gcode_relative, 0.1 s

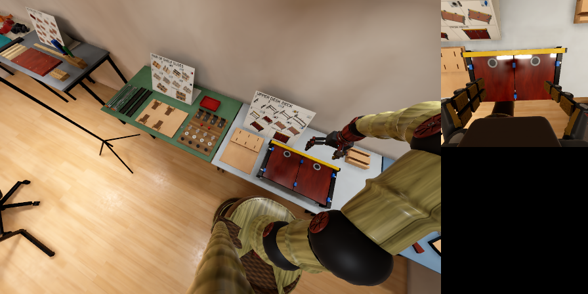R 543 -141 291, 0 0 -100, 0 -100 0, 132. Base. Camera 31 216 1053, 36 18 -92, 44 -90 0

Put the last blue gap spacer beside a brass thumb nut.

M2
